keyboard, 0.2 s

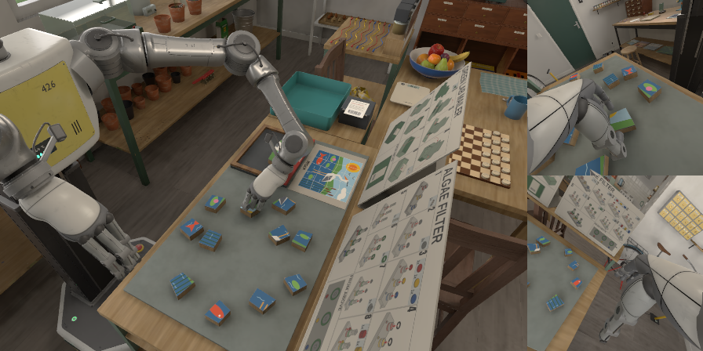R -271 492 321, 0 100 0, 89 0 -46, 104, tips 9 -10 133, 25 112 135, 7 113 135, -11 113 131. L -25 784 675, -23 96 15, 58 1 81, 30, tips 14 -18 122, 16 -83 123, 7 -47 80, -11 -44 71. Base. Camera 835, 1 70 71, 100 -1 0

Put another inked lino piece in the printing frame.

L> a2 s6 e2
